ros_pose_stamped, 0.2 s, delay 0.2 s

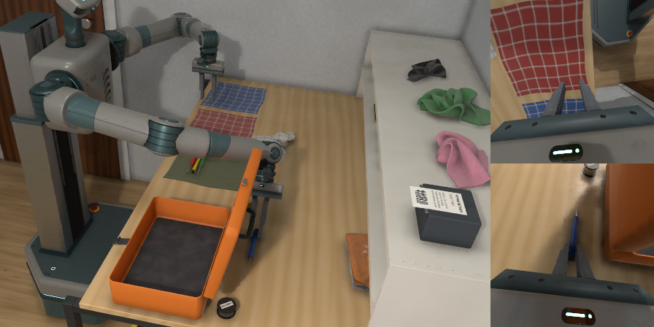R 773 -348 19, 0 -57 -82, -100 0 0, 17. L 438 364 97, 0 -1 -100, -100 0 0, 36. Base. Camera 875 -1472 1068, -11 81 -57, 98 18 6
right_pose: {position: {x: 0.7728, y: -0.3482, z: 0.0187}, orientation: {x: 0.673, y: -0.676, z: 0.213, w: 0.211}}
right_gripper: {position: 0.0167}
left_pose: {position: {x: 0.4383, y: 0.3641, z: 0.0971}, orientation: {x: 0.707, y: -0.707, z: 0.001, w: 0.002}}
left_gripper: {position: 0.0356}
base: {forward: 0.0000, left: 0.0000, turn_left: 0.000}

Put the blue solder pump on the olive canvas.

right_pose: {position: {x: 0.7728, y: -0.3406, z: 0.0310}, orientation: {x: 0.673, y: -0.676, z: 0.213, w: 0.211}}
right_gripper: {position: 0.0000}
base: {forward: -0.0001, left: -0.0002, turn_left: 0.000}
